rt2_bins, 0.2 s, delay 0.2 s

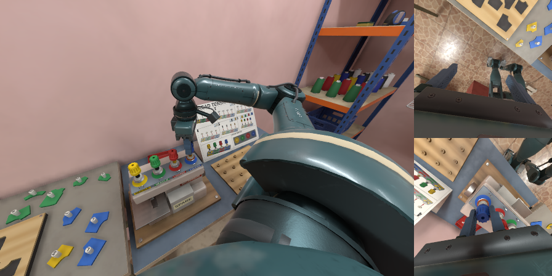R 360 -311 1024, 0 0 -100, -57 82 0, 28. L 323 329 1112, 0 0 -100, 0 -100 0, 110. Base. Head -51 37. Camera 84 -68 1340, 50 -62 -60, -78 -63 0

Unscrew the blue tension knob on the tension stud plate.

0 128 128 128 128 128 128 154 128 128 128 128 128 128 0 128 128 128 128 128
